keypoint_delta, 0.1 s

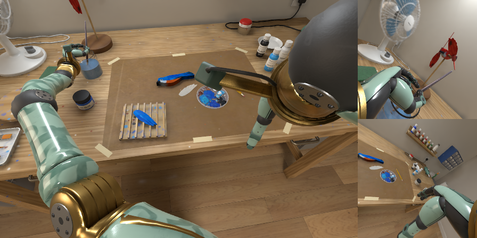R 137 231 165, 0 100 0, 60 0 80, 81, tips 13 -10 103, 18 89 104, 3 90 105. L -349 377 610, 48 15 87, 88 -3 -48, 0, tips 14 -30 91, 16 -48 91, 5 -36 56. Camera 492, 0 81 59, 100 0 0

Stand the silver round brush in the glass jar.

R500500500 L500500500506500496493500504t500506500i499494500m500500502
